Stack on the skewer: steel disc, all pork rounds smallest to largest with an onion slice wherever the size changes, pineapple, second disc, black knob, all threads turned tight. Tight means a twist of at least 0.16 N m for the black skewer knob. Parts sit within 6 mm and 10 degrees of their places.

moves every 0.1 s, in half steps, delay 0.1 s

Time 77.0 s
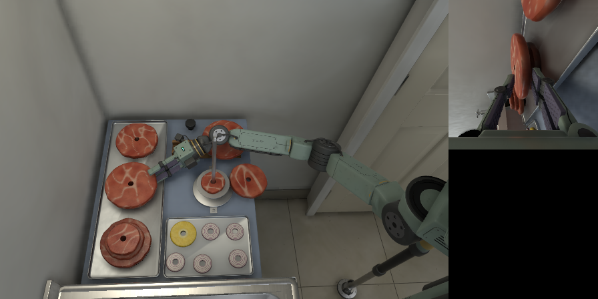C558 R447762391416528454525596513033e588750405

hold
R500500500
R500500500500500500481
hold
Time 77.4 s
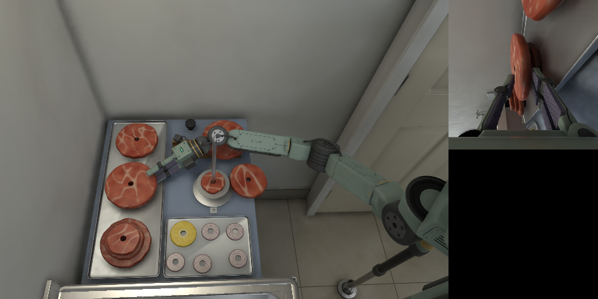C558 R447762391416528454525596513032e588749405

hold
hold
hold
hold
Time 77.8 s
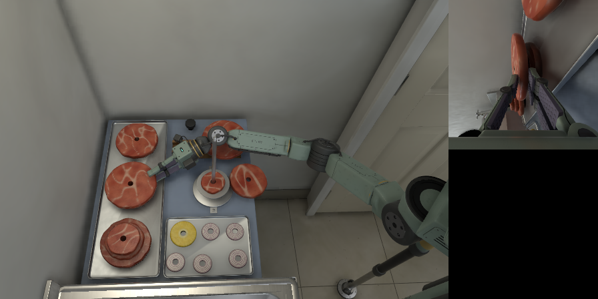C558 R447762391416528454524596513018e588750405

R498502500500500500495
hold
hold
hold
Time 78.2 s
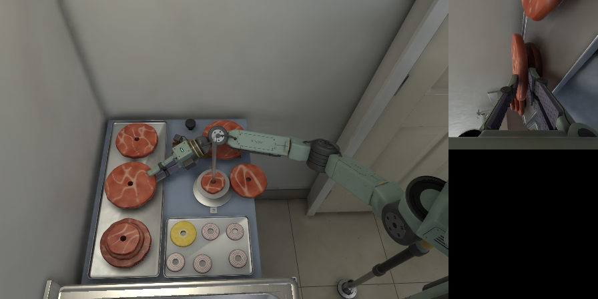C558 R447762391415527454524596513018e588750404

hold
hold
R498492500500500498490
R498482498
R498476498
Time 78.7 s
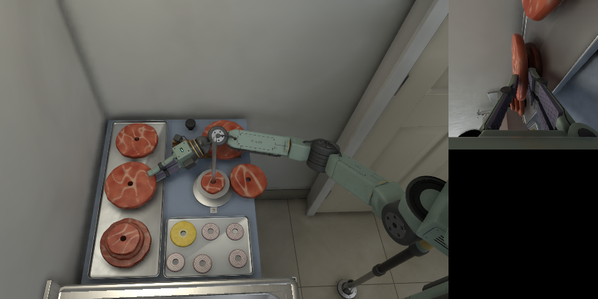C558 R447761391416527454524596513017e588749405

R498476498
R498474500502500500504
R498470500
R498458502
